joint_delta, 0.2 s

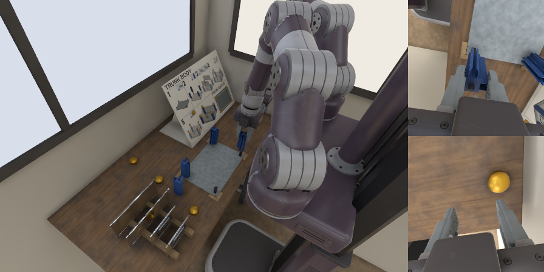R joints 46 36 43 98 0 3 -46, 274 -407 53, 0 0 -100, 1 -100 0, 58. L joints -58 34 31 94 -1 21 150, 258 -132 124, 0 1 -100, 100 2 0, 32. Torso joints 836. Base. Camera 66 523 756, 35 -62 -70, -84 -54 5

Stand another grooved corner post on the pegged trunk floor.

L500512505494499489500490 B500500500
